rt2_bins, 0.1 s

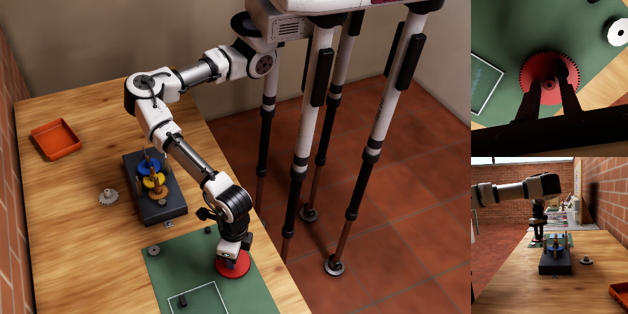R 433 470 877, 0 1 -100, -54 -84 -1, 28. Base. Camera 592 1016 1850, -20 -66 -73, -96 28 1

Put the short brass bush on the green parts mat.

0 128 128 137 128 128 128 190 128 128 128
